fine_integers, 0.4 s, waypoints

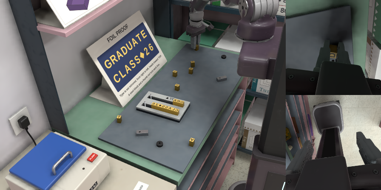R 237 -98 1153, 0 0 -100, 0 -100 0, 94. L 505 495 896, 0 1 -100, 85 -52 0, 17. Base. Camera -1025 152 1783, 72 32 -61, 35 -93 -7
23724,-9769,115255,31397,2,-33,9400,50487,49525,89618,-27368,-15307,-39,1716,0,0,0

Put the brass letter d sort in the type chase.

23735,-9764,115253,31402,1,-16,9400,50185,49482,93517,-27334,-15363,-48,14,0,2,2
